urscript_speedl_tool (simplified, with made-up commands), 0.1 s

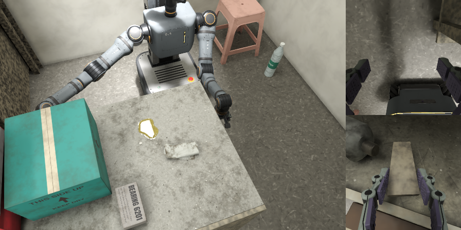R -479 1103 510, 46 62 -64, -81 0 -59, 47. L 260 1236 739, 0 100 0, -95 0 -32, 106. Camera 1590, 1 84 55, 100 -1 0

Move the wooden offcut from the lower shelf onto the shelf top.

right: speedl(in_tool([0.000, 0.000, 0.000, 0.00, 0.00, 0.00]), a=5)
right: rq_move(165)
left: speedl(in_tool([0.000, 0.000, 0.000, 0.00, 0.00, 0.00]), a=5)
left: rq_move(0)
